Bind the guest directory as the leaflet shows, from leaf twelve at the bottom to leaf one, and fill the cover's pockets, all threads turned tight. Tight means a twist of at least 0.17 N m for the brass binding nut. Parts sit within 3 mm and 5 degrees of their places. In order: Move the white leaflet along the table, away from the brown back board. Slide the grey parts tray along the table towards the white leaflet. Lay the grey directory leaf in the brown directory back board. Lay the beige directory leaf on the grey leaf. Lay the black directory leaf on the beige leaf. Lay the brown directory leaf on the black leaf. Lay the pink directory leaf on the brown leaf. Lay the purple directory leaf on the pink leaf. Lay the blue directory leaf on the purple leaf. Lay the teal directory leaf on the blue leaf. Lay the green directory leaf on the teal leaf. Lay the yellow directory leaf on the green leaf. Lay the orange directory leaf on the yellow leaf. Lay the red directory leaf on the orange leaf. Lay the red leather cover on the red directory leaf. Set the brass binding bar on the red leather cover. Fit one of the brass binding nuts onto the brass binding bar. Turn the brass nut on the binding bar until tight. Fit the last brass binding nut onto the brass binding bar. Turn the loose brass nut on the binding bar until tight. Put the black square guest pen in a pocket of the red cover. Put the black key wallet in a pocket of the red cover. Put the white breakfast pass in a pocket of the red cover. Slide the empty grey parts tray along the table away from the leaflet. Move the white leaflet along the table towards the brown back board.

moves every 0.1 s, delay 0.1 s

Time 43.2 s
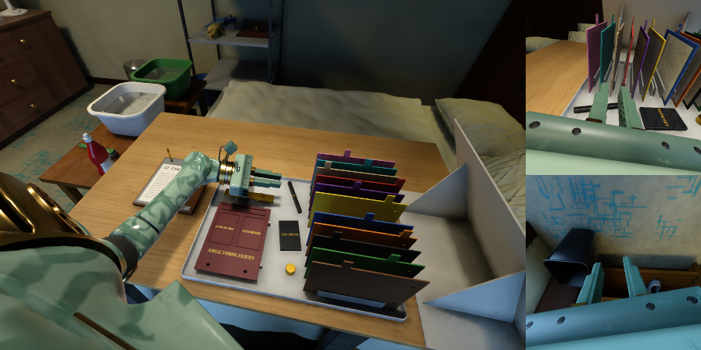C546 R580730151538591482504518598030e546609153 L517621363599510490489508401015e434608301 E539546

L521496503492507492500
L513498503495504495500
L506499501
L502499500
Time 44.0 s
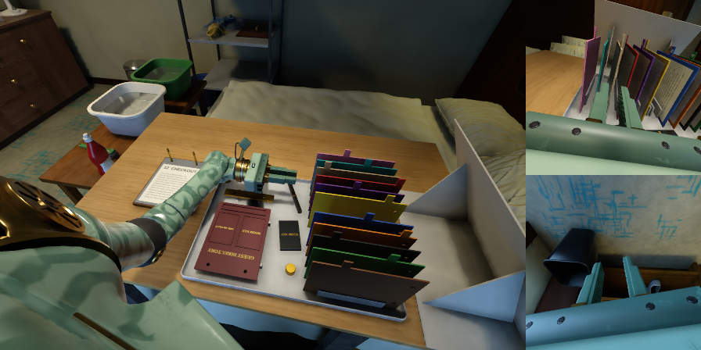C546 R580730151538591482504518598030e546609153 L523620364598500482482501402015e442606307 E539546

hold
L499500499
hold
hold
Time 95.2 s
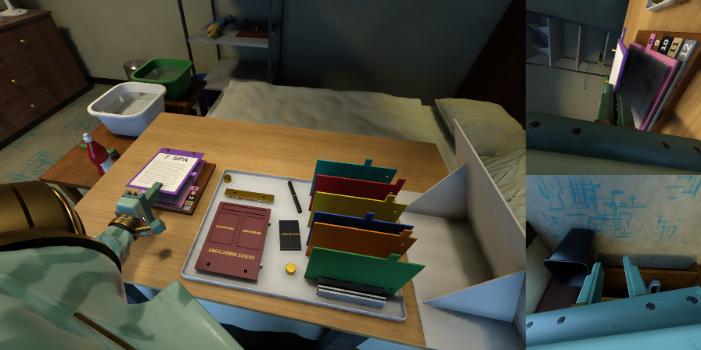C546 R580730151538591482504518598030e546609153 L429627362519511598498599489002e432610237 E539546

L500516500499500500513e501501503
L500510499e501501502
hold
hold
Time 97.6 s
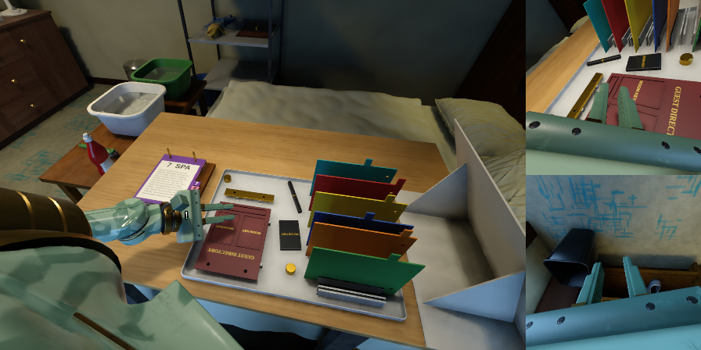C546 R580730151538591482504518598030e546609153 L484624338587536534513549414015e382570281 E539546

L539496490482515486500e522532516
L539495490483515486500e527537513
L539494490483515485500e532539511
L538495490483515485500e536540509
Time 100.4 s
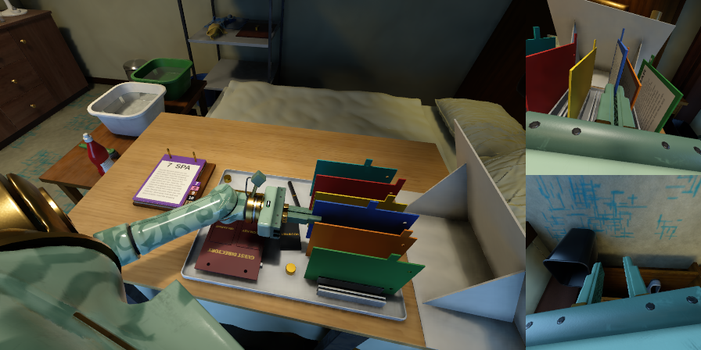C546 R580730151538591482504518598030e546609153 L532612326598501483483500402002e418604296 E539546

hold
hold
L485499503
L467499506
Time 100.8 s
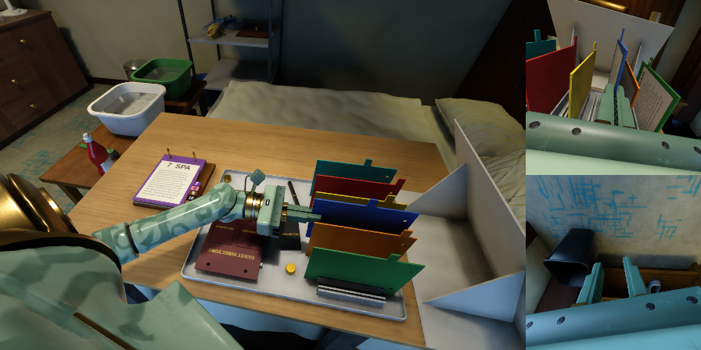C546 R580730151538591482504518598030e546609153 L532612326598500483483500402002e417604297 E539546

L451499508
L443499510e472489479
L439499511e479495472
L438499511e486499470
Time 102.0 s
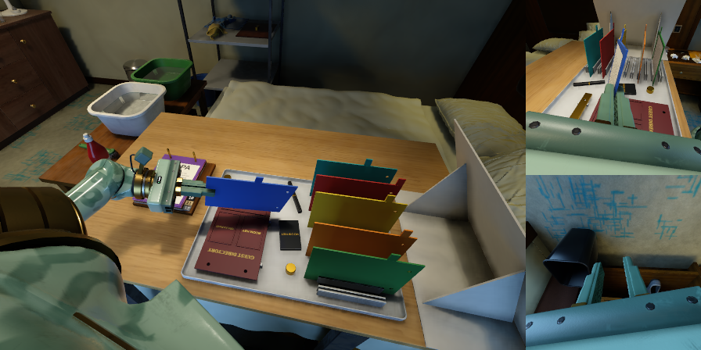C546 R580730151538591482504518598030e546609153 L472605341597524509503526404002e392590270 E539546

L478489512519484514500e501499471
L478491513518485514500
L478493513518485513500
L478495512519485513500
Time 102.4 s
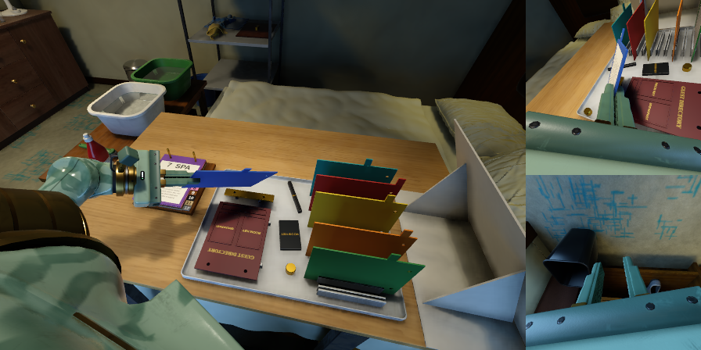C546 R580730151538591482504518598030e546609153 L461601347583537542516556419002e392589256 E539546

L478496512519484514500
L477497512519484514500
L477498512519485514500
L477500511519485514500
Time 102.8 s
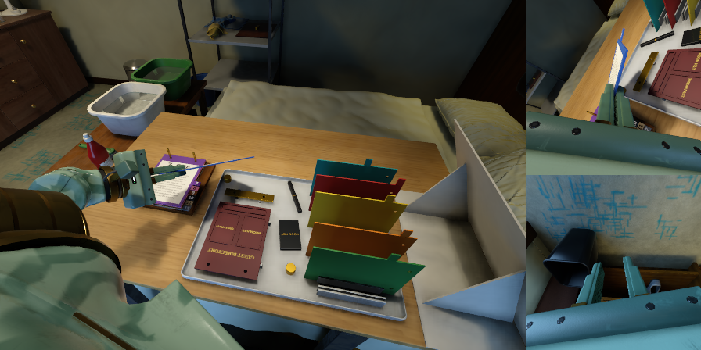C546 R580730151538591482504518598030e546609153 L451600352561537570518580442002e400594245 E539546

L476503511518484514500
L475506511518484514500
L474511512518485514500
L473518512517486513500
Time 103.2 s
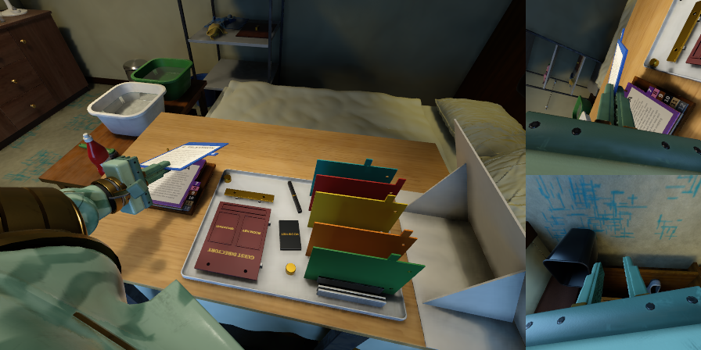C546 R580730151538591482504518598030e546609153 L442601356539527588511594466002e413601238 E539546

L476527510514489511500
L481533507510492507500
L485532505506495504500
L487528504504496503500
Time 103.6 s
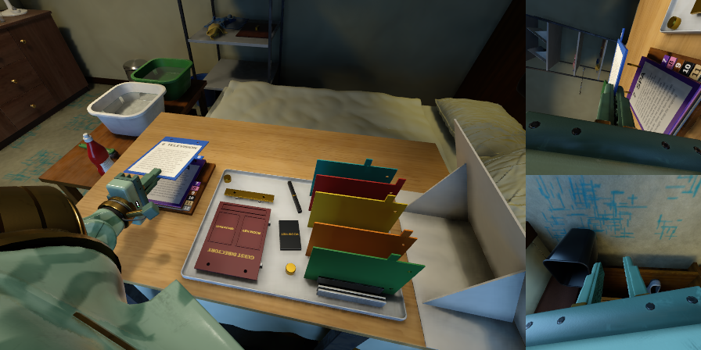C546 R580730151538591482504518598030e546609153 L432613360522514596501599485002e420604234 E539546

L491520503502497502500
L493513501501498502500
L497506500
hold
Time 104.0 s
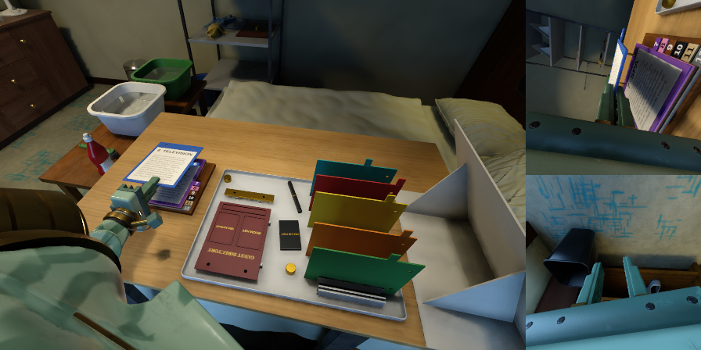C546 R580730151538591482504518598030e546609153 L429620361518512598498599488002e406596238 E539546

hold
hold
hold
hold
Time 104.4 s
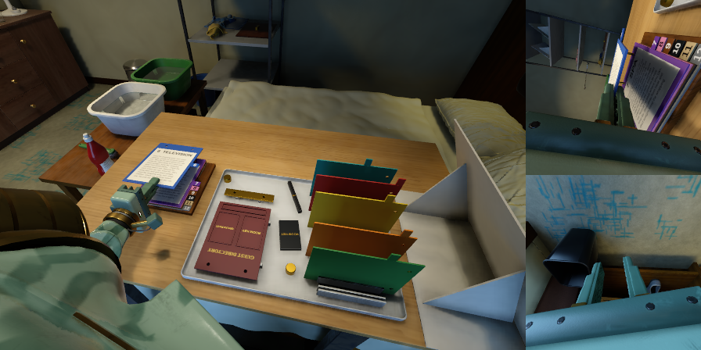C546 R580730151538591482504518598030e546609153 L429620361518512598498599488002e406596238 E539546

hold
hold
hold
L500500499
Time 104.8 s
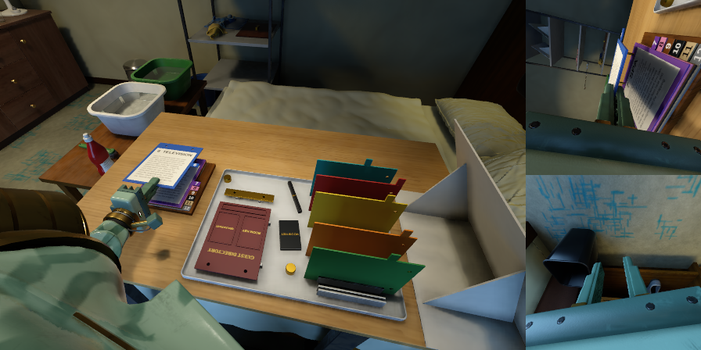C546 R580730151538591482504518598030e546609153 L429620361518512598498599488002e406596238 E539546

hold
L500501499500501500500
L500507499
L500512499
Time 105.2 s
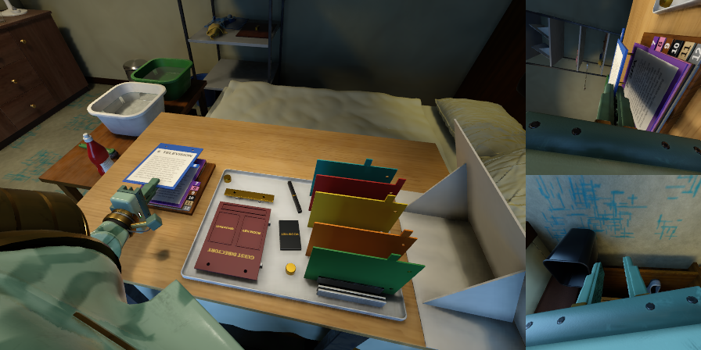C546 R580730151538591482504518598030e546609153 L429622361519512597498599488002e401593240 E539546

L500509500
L500503500
hold
hold
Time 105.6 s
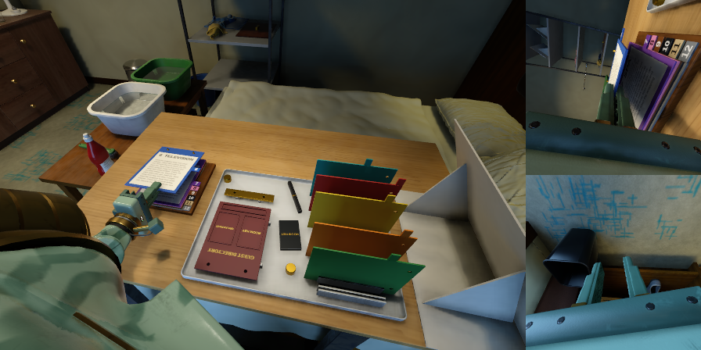C546 R580730151538591482504518598030e546609153 L429624361519512597498599488002e399592242 E539546

L500506500
L500513500
L500515500
L500514500500500500513
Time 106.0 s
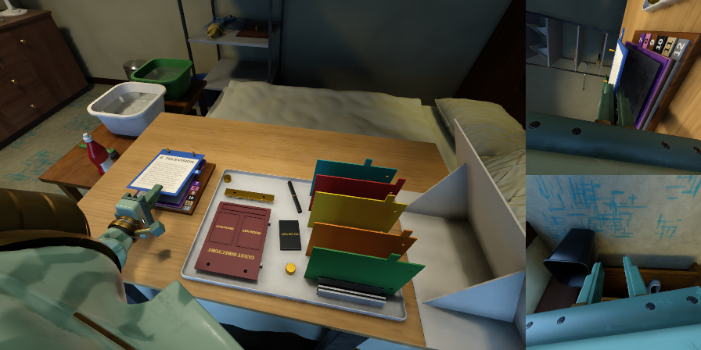C546 R580730151538591482504518598030e546609153 L429629361519512597498599488002e398591245 E539546

L500509500
hold
hold
L500500498
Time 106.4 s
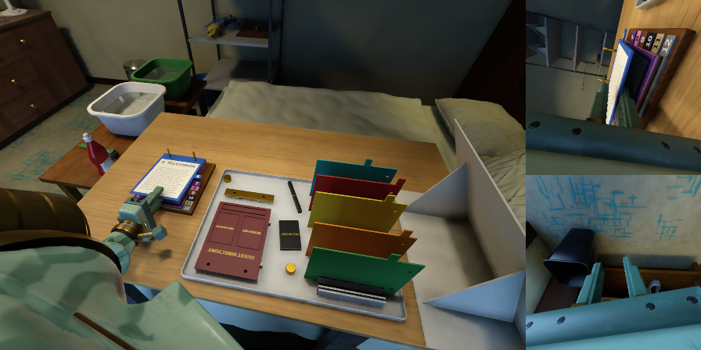C546 R580730151538591482504518598030e546609153 L429631361519512597498599488015e397591246 E539546

L499501493499499500500
L497501487498500500500
L497499480
L499496477498501499500
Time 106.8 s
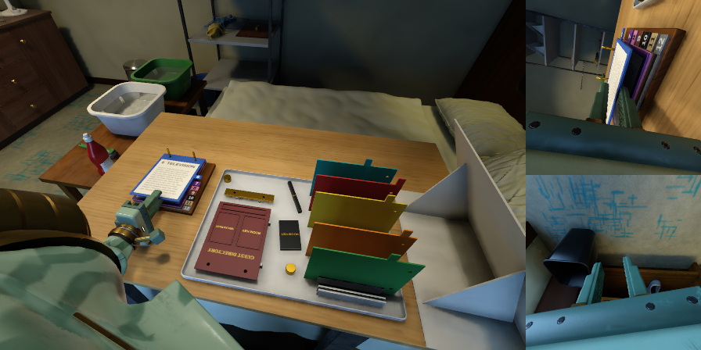C546 R580730151538591482504518598030e546609153 L428631357519513597498599487015e397590244 E539546

L509491486495503497500
L521488499493505495500
L529485506492507493500
L533485507491510491500e550538484
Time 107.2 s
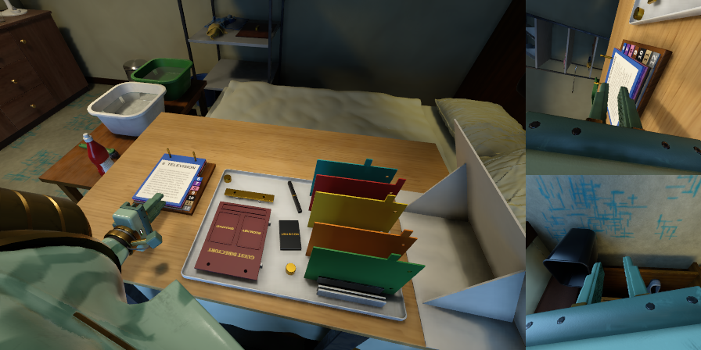C546 R580730151538591482504518598030e546609153 L433628353525520595502598479015e397587238 E539546

L541488508487513489500e543535501
L545494510483514488500
L546498511481514487500
L546499509481515486500
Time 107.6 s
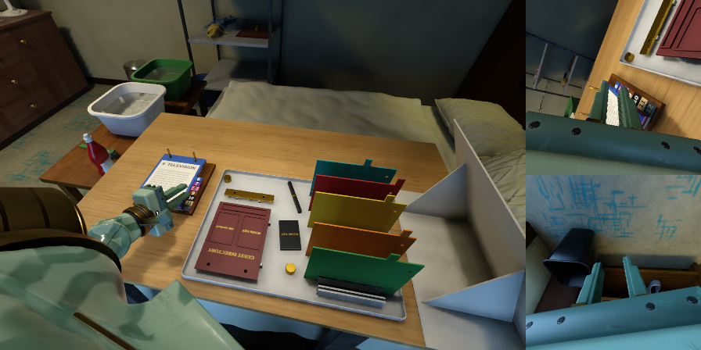C546 R580730151538591482504518598030e546609154 L453624357549533581514588455015e413603242 E539546

L547500508482516486500
L546500508482516486500
L546500508482516486500
L545500508482516486500e493499553
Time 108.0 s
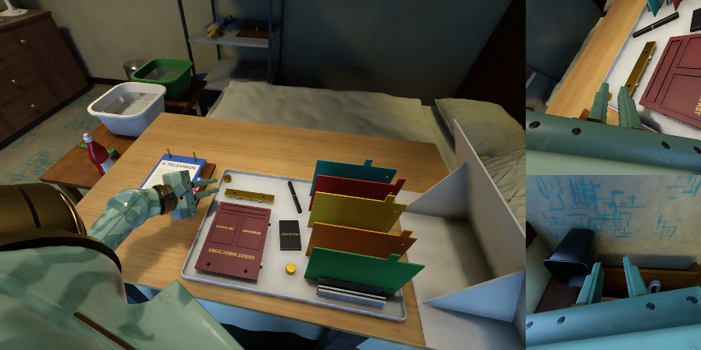C546 R580730151538591482504518598030e546609154 L471623361569539561518572433015e408603257 E539546

L545499507481515486500e501500553
L544498507481515486500e507500552
L543498507482516486500e514500550
L543498508482516486500e522501548
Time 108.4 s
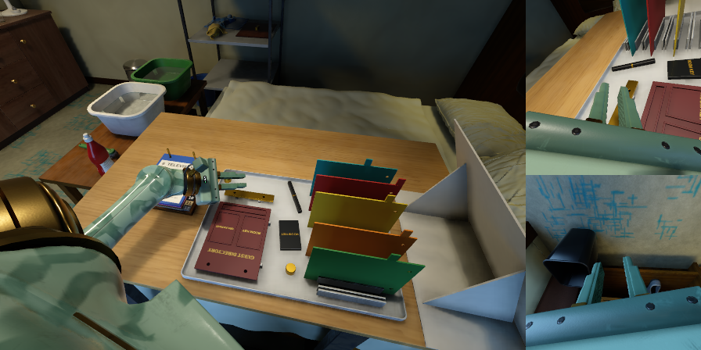C546 R580730151538591482504518598030e546609153 L490623364588535533514548413015e408603279 E539546

L543497508482515486500e530502546
L542497509482515486500e536502543
L542496509482515486500
L540496508483514487500
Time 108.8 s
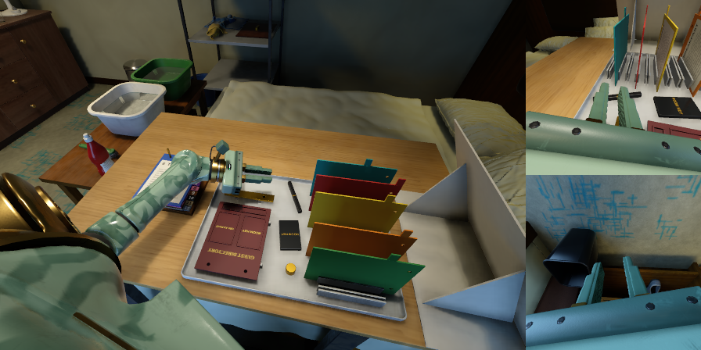C546 R580730151538591482504518598030e546609153 L509621367598519504500521402015e420604298 E539546

L534496507486512489500
L527496506489510491500
L519497504492507494500
L511498502495503497500
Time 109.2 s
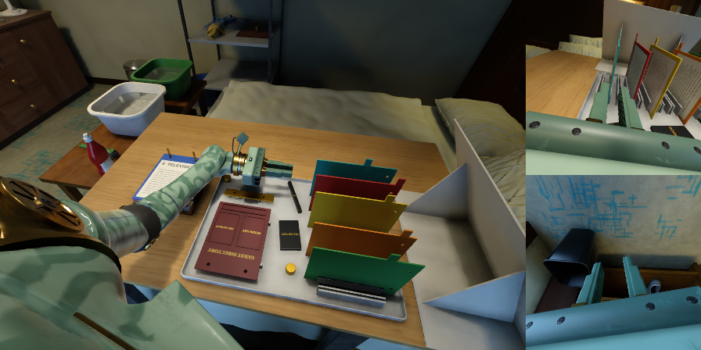C546 R580730151538591482504518598030e546609153 L522619370599502484484503401015e439602313 E539546

L504499501498501499500
hold
hold
hold
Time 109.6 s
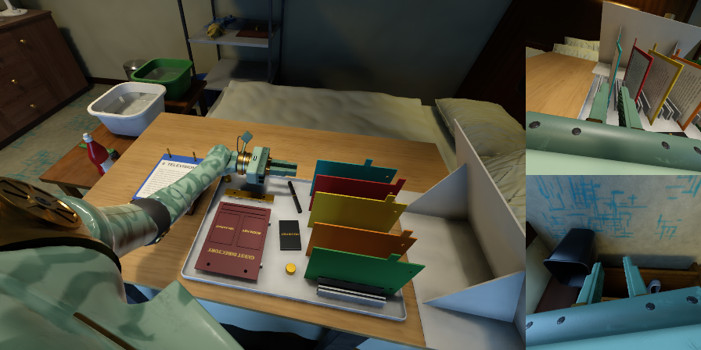C546 R580730151538591482504518598030e546609153 L524619371598500482482500402015e443601315 E539546

hold
hold
L499500499
hold
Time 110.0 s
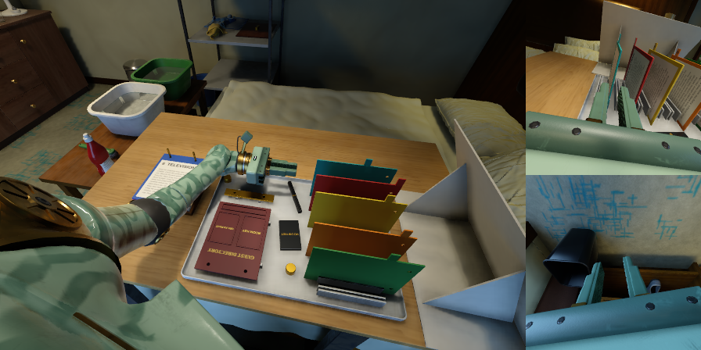C546 R580730151538591482504518598030e546609153 L524619371598500482482501402015e443601315 E539546

hold
L500500500
hold
L507501499
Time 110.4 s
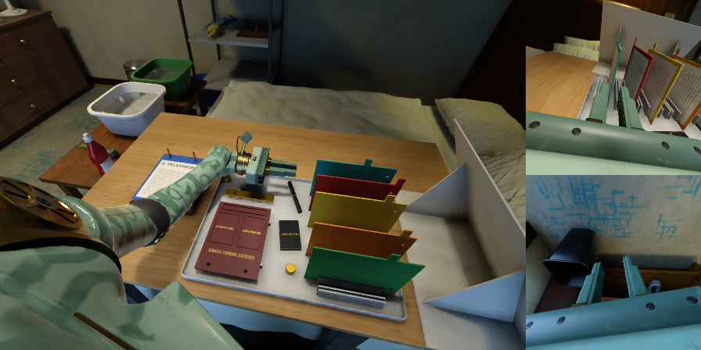C546 R580730151538591482504518598030e546609153 L524620370598500483483501402015e443601315 E539546

L523505495
L535507493
L536505493
L529502495
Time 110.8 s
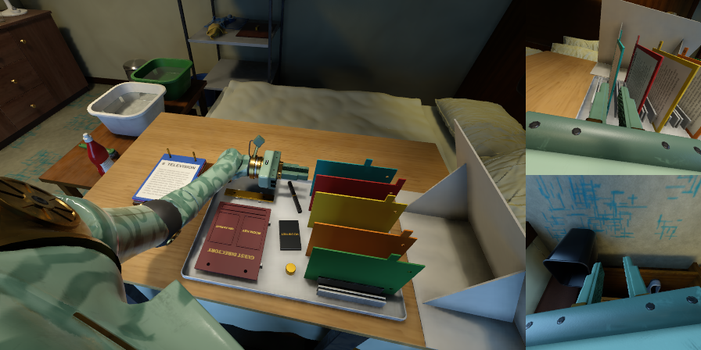C546 R579730151538591482504518598030e545609153 L534622369598500482482501402015e449602315 E539546

L520500496
L513500497500500500485
hold
hold
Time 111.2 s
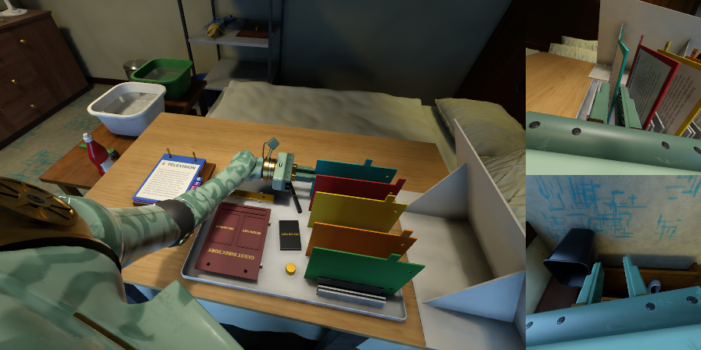C546 R580730151538591482504518598030e546609153 L542622367598500482482501402002e455602315 E539546

L500500500
L499496501
L497486501
L495478501500499500500
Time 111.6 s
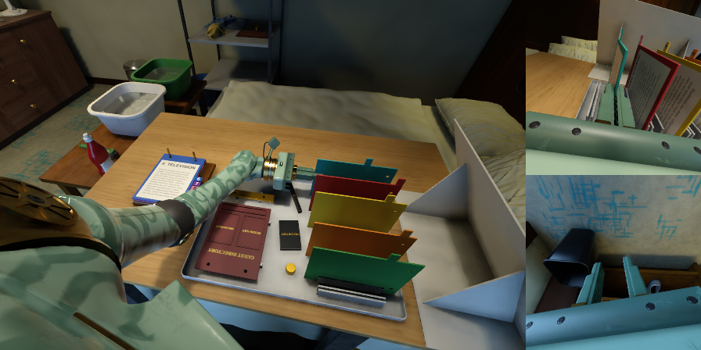C546 R580730151538591482504518598030e545609153 L542621367598500482482500402002e455602315 E539546

L494474501
L494478501
L497488501
hold
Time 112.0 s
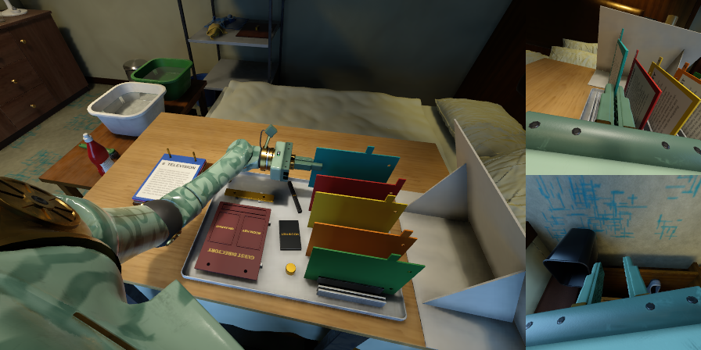C546 R580730151538591482504518598030e546609153 L540612367599500483483500401002e449602315 E539546

hold
hold
L485499502
L468499506
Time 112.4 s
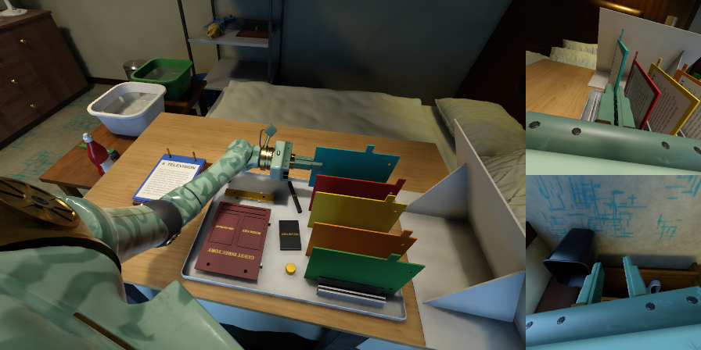C546 R579730151538591482504518598030e545609153 L538611368599500483483500401002e447602315 E539546

L452499509
L444499510
L441498511e476496498
L440498511e485498497
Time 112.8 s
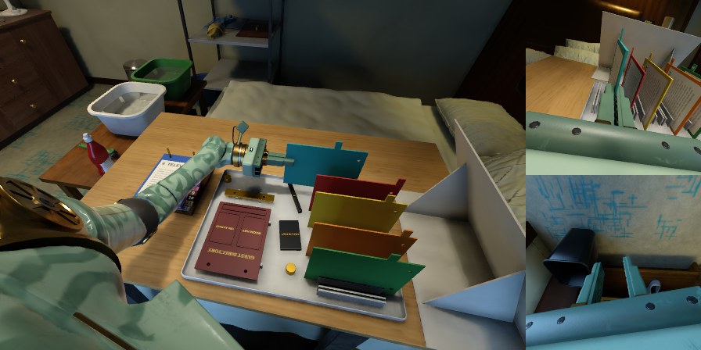C546 R580730151538591482504518598030e546609153 L519611372599500483483500401002e438600315 E539546

L440499510e480493501
L441499510501500501500
L447495507506495505500
L455490502512490509500
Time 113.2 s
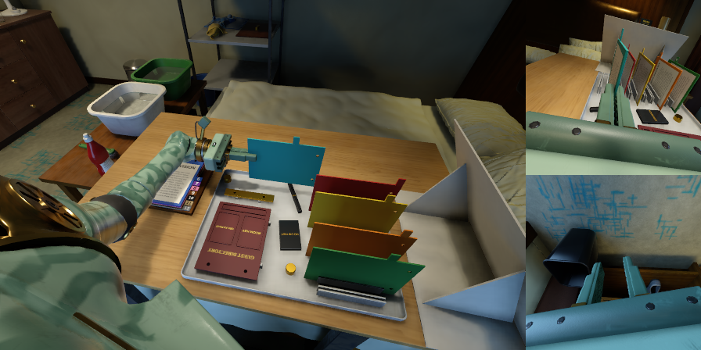C546 R580730151538591482504518598030e546609153 L491610376599504486486503401002e424596313 E539546

L465487496515487511500
L473487495517486512500e466501465
L477487495518486513500e473502464
L477488495518486513500e478502464
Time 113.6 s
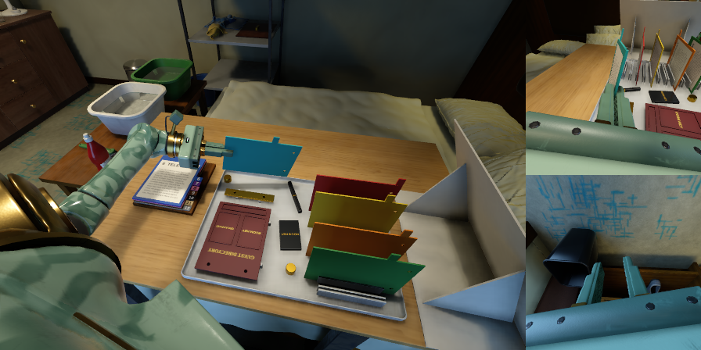C546 R580730151538591482504518598030e546609153 L479606375598521507502523403002e411596302 E539546

L477490495518486513500e484503464
L477494495518486513500e490506464
L476497495518485513500e495509463
L476499495518485513500e501511462
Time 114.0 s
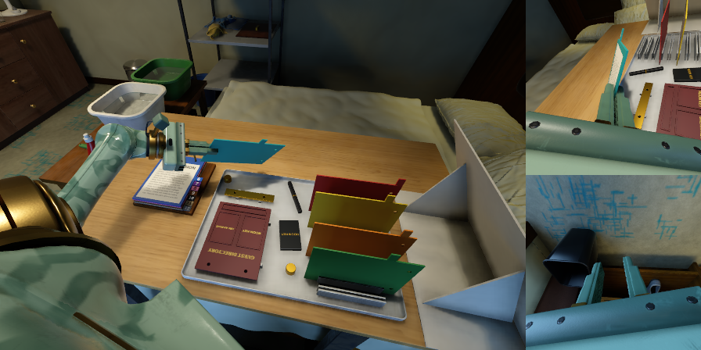C546 R580730151538591482504517598030e546609154 L469603373587535535514550414002e403597287 E539546

L476501495518485514500e507513462
L475503494517485514500e514515461
L475506494517485514500
L475507494518486513500
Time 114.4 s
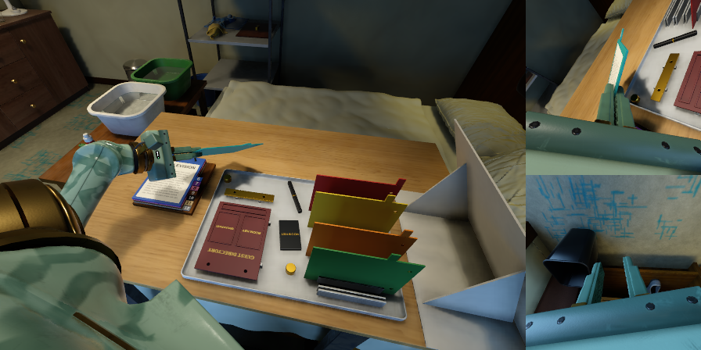C546 R580730151538591482504518598030e546609153 L457604370565538565518576437002e408604266 E539546

L474509494518486513500
L473510493518485514500
L472511493518485514500
L472513492518486513500
